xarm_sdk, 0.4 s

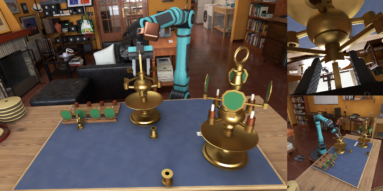R 680 -99 1099, 68 18 -72, -25 97 0, 49. Base. Camera 1421 155 1405, -83 -28 -47, -28 96 -8
arm.set_servo_cartesian([679.7, -98.7, 1099.4, 179.8, 44.3, -165.6])
arm.set_gripper_position(381)
base.move(0.0, 0.0, 0.0)

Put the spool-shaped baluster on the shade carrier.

arm.set_servo_cartesian([658.1, -104.6, 1123.9, 180.4, 44.1, -165.2])
arm.set_gripper_position(459)
